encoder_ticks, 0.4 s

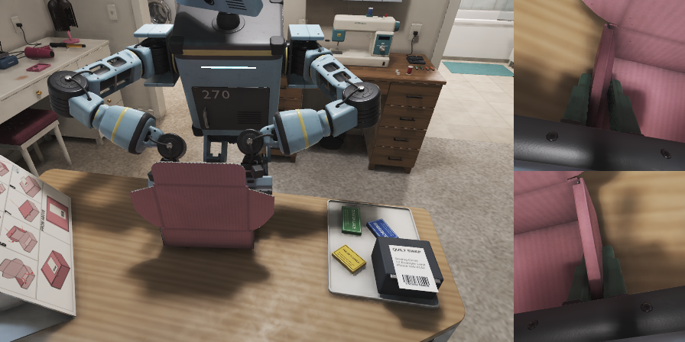R joints 114 33 -113 112 43 -69 96, 547 -140 24, 59 -2 -81, -2 -100 1, 9. L joints 110 25 -105 107 44 -75 92, 556 79 43, 60 1 -80, -1 -100 -2, 21. Torso joints 432. Base. Camera 1177 98 669, -80 -1 -59, -1 100 1
3344,2427,766,3323,2532,1264,3137,9,3304,2336,855,3269,2545,1194,3098,21,432,0,0,2048

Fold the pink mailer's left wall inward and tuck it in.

3337,2427,757,3331,2487,1261,3154,0,3292,2344,849,3266,2524,1202,3111,8,431,0,0,2048
